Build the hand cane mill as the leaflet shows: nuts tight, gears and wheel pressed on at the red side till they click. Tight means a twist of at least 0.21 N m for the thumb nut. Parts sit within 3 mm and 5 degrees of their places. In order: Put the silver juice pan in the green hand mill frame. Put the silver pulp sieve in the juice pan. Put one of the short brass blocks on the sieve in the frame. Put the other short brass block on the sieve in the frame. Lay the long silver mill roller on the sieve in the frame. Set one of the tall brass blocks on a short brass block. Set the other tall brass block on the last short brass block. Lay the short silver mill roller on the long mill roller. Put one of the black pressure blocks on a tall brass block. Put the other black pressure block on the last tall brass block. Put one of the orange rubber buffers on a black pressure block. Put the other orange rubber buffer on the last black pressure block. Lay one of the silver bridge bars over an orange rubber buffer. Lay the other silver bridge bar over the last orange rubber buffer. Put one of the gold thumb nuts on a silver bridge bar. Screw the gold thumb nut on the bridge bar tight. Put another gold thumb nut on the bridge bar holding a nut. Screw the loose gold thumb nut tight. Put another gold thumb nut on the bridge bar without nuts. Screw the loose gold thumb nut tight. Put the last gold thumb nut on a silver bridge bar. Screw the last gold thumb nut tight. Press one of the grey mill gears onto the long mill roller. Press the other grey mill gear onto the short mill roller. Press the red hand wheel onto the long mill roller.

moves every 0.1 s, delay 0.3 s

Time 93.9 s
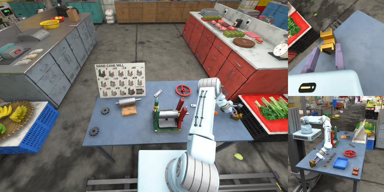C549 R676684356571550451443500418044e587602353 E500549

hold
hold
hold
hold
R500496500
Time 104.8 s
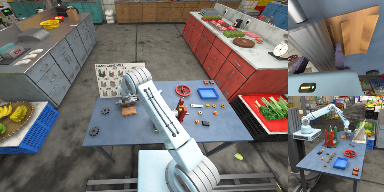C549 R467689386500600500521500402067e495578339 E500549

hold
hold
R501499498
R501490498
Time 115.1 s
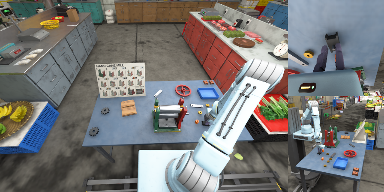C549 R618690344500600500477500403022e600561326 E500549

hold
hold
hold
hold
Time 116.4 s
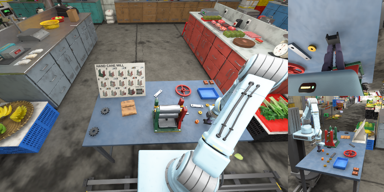C549 R618681344500600501477500403007e596554322 E500549

hold
hold
R500485500
R499469500500501500500
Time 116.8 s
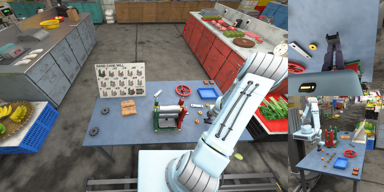C549 R618680344500600500477500403007e595553322 E500549

R494455500500508500500
R487449502500516500500
R473448505500524500500
R461452507500531500500
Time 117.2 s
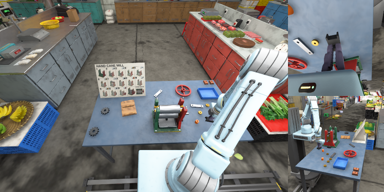C549 R618671344500600500475500403007e592548320 E500549

R453458508500534500500
R451463509499535500500
R451466509499534500500
R449469509500534500500
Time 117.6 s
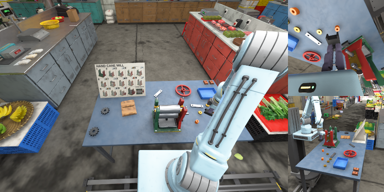C549 R605649346500600501441501420007e573534312 E500549

R447470509500534500500
R446471510500533501500
R450481509500528501500
R459495508500521500500e477499496
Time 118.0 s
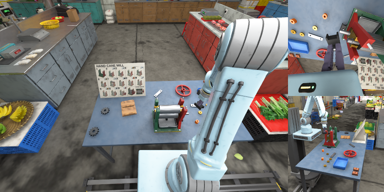C549 R584635350501600501409501459007e553526304 E500549

R475507505500513500500
R489512503
R499510500
R500505500
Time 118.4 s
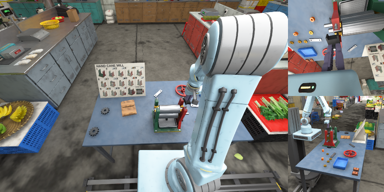C549 R564629354501600500400501495007e541523298 E500549

R499501500500500500500
hold
hold
R501504499
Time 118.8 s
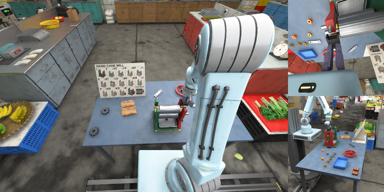C549 R563633354500600500400500497007e539524301 E500549

R501510499499500500500
R501514500
R500515500
R500519499
R500521500
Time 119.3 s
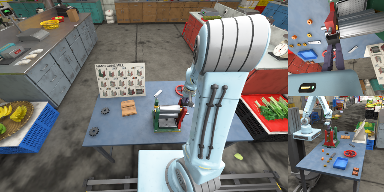C549 R563635354500600500400500497007e539525303 E500549

R500518500
R499512500
hold
hold
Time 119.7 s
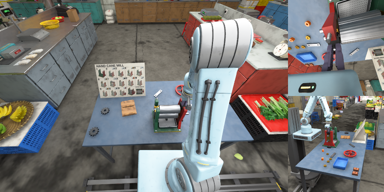C549 R563643354500600499400500497007e539528309 E500549

R500501500500500501514
R500501500500500501507
hold
hold
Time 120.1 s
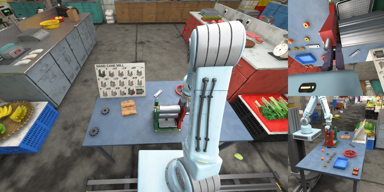C549 R563646354500600499400500498007e539530311 E500549

R499500500
hold
R499500500
hold
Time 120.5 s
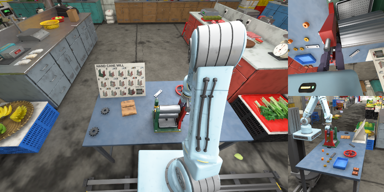C549 R563647354500600499400499498014e540530312 E500549

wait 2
R500488500
R501477500500501500508
R504472500500505503500
R510476502500512507500
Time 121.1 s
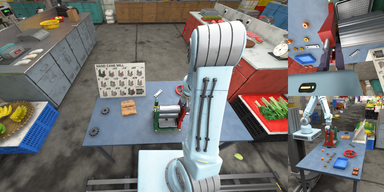C549 R563646354499600499400499498014e540530311 E500549

R522489504498522514500
R531503505496530519500
R533514506494534521500
R529518506491534522500e533525538
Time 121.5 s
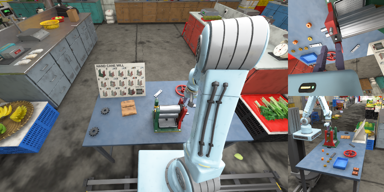C549 R566635355492600500401492510022e542526304 E500549

R523522504488533522500
R518527504486532522500
R513530503483531522500
R509531502481529522500
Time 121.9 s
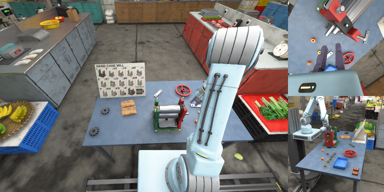C549 R579641357461592501425468558022e555533317 E500549

R506534501479527522500
R504537501477525522500
R502541501477521520500
R500544500479517518500
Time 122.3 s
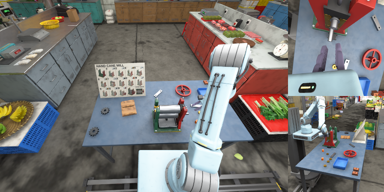C549 R584655358434575503471471591022e571549332 E500549

R500541500487510511500
R499536500e509535513
R495524500e499521510
R493512500
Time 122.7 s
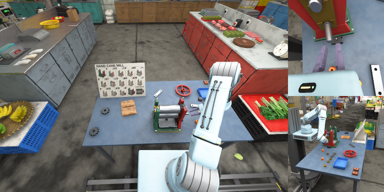C549 R585672358416554504504499600022e586572343 E500549

R495505500
hold
hold
hold
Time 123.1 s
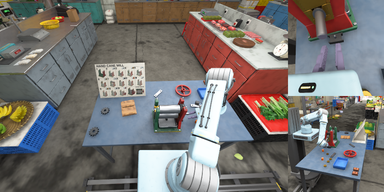C549 R583681358415553504505500600022e588583347 E500549

hold
R490505501
R481510502
R478512502
R481511502
R485509501
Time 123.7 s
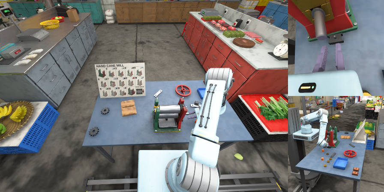C549 R581682359415553504505500600022e586583348 E500549

R489506501
R495503500
hold
hold
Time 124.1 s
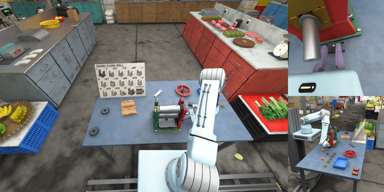C549 R573687359415553504505500600022e582586351 E500549

R500500500500500500478
hold
hold
hold
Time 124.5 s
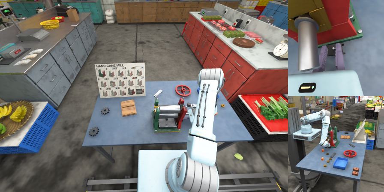C549 R572688359415553504505500600022e581586351 E500549

hold
hold
R502499500
R507491500
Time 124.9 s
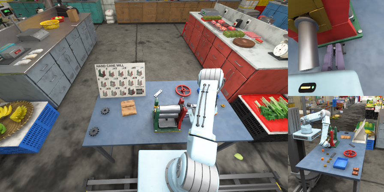C549 R572688359415553504505500600007e581586351 E500549

R513483501
R512484501
R508489500
R504494500
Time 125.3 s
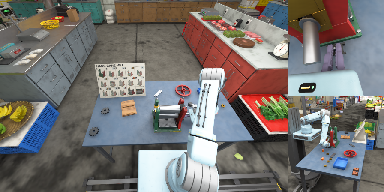C549 R574685359415553504505500600007e582585350 E500549

hold
hold
hold
R511493500
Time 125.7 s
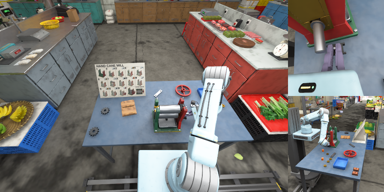C549 R577681359415553504505500600007e583581348 E500549

R523485500
R534478499
R538475498e519490486
R537470498500500501500
R531464498
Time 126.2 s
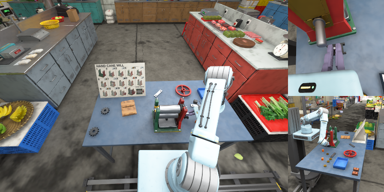C549 R582678359415553504505500600007e586580346 E500549

R517453499
R503445499500499500500
R491442499
R484442498
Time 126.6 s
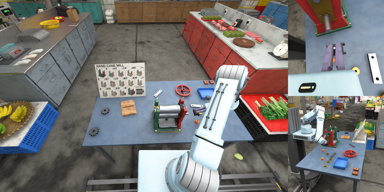C549 R597665358415553504505500600007e593573339 E500549

R474447498500499501500
R465452498500498501500e466463481
R455461498
R449469497500498500500
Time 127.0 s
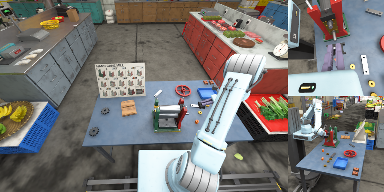C549 R595641358415553503504500600007e587555330 E500549

R445477496
R442483497
R441488497500499501500
R441491497500498500500
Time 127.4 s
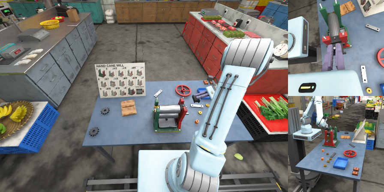C549 R577623357415553501502500600007e571540322 E500549

R441495497500498500500
R440498497
R442505496500499500500
R448513497e472501500
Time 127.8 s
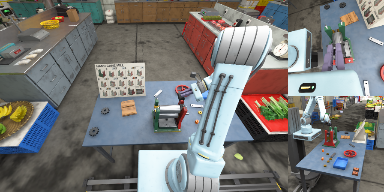C549 R551618356415553500500500600007e556532314 E500549

R463523499
R479530499500499500500
R493525499
R498517500
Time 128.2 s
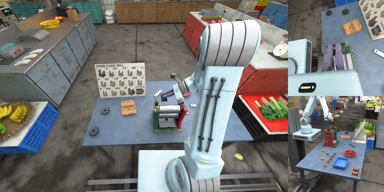C549 R526620354415553499498500600007e543529311 E500549

R500509500
hold
hold
hold
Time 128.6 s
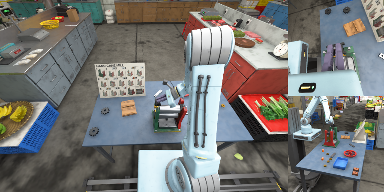C549 R520630354415553498497500600007e540534318 E500549

R500500500
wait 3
R500503500500503501500
R501508500500505501500
R501512500500504501500
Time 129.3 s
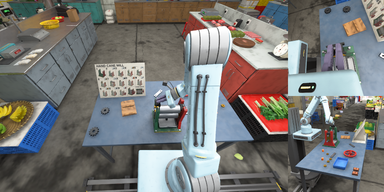C549 R520631354415553498497500600007e540535319 E500549

R501514500
R500520500
R500523500
R500520500
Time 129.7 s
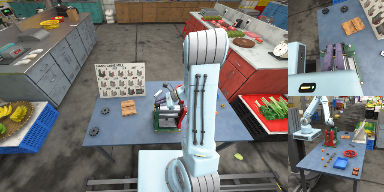C549 R521635354414552502503500600007e540536321 E500549

R500513500
R500505500
hold
R500501500
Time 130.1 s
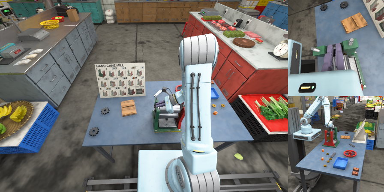C549 R521644354414552502503500600007e540542328 E500549

hold
R500501500500500499514
R500501500500500499505
R500501500500500500500
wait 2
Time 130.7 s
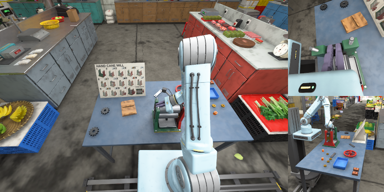C549 R521644354415552502503500600010e540543329 E500549

hold
R500500501
hold
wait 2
R507489500
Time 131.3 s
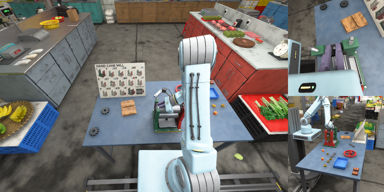C549 R521644354414552502503500600012e540543330 E500549

R515478500500500500526
R528473501
R537476502
R544480502
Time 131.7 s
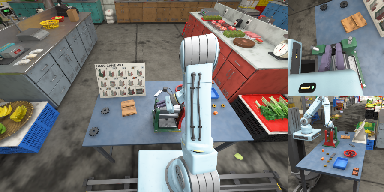C549 R523641354415552502503500600012e541542328 E500549

R547483501
R547483502502498498500
R548483503506496495500e519496492
R553491504512492491500e518499496
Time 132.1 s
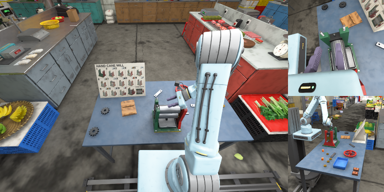C549 R539631355415552502503500600038e550537322 E500549

R557504507516487487500
R559518509519483484500
R557527509520482483500
R555532509519479482500
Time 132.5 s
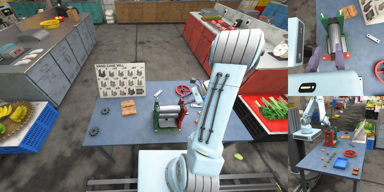C549 R562627356420560502493488599038e559535319 E500549

R556534508519477481500
R555535509518475480500
R556535509516474480500
R555534509514473480500
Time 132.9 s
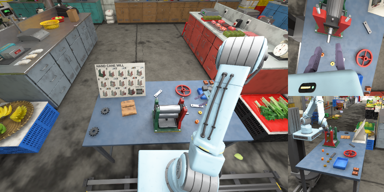C549 R586638360437578500460467585038e569541323 E500549

R555534509512472480500e516522514
R555533509510472481500
R555534510508472481500
R553535509505474482500
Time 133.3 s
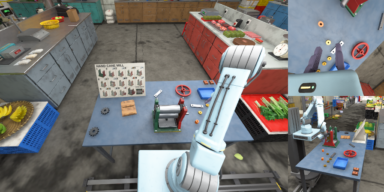C549 R610653363462593500422468553038e579549328 E500549

R549536508504476484500
R536535507502481487500
R524532504501486490500
R511524503501492494500
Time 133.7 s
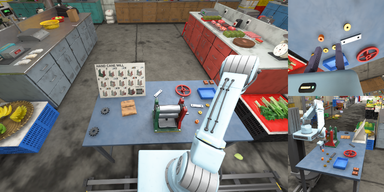C549 R634667366488599499402488515038e587560334 E500549

R504517502501497498500
R500509501
hold
R499500500500500499500
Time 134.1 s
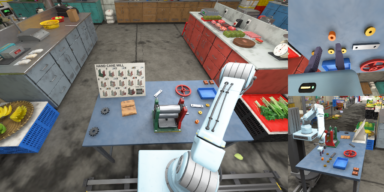C549 R643679368499600500400499497038e594570337 E500549

hold
hold
hold
R499511500
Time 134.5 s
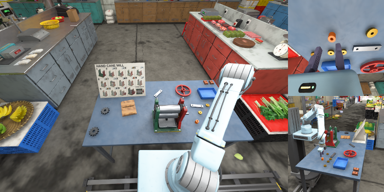C549 R643680368500600500400500496038e594571338 E500549

R499522500
R500526500
R500522500e504516506
R499517500500499500500e503513505
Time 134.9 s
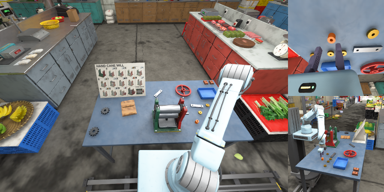C549 R643683368500600500400500496038e595572338 E500549

R499512501e502509503
R500506500e501504501
Re500501501
hold
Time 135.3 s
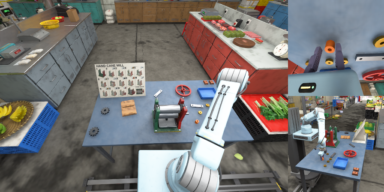C549 R643692368500600500400500495038e597579340 E500549

hold
R500500499500500500476
hold
hold
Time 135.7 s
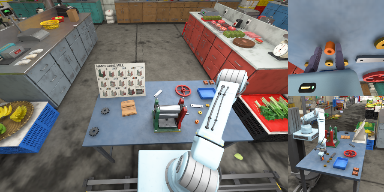C549 R643693368500600500400500495038e597580341 E500549

hold
hold
hold
R500498501
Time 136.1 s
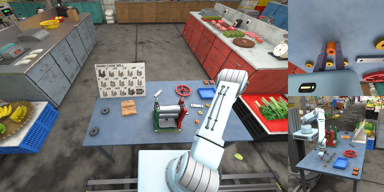C549 R643693368500600500400500495022e597580341 E500549

R500491501500500500490
R500483500
R500480499
R500482500
R500487500
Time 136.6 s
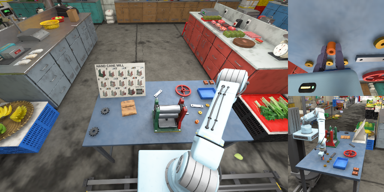C549 R643692368500600500400500495021e596579340 E500549

R500492500
R501496500
hold
hold
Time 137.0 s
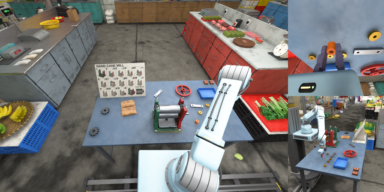C549 R643684368500600500400500496021e595574339 E500549

hold
R490494498
R479486496
R468478495500501500500
R462473493
